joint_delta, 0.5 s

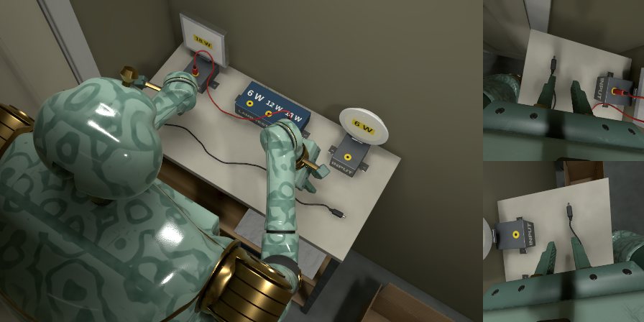R joints 19 3 -30 97 43 -148 -14, 421 -191 957, 16 -43 -89, -99 -12 -11, 29. L joints 11 3 -19 104 32 -143 -24, 402 249 956, 14 46 -88, 99 -4 14, 29. Torso joints 483. Base. Camera -103 -314 2166, 36 23 -91, 54 -84 0

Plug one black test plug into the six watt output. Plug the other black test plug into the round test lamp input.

R480555458504491490448500 L482514443478480468464500 B500500500
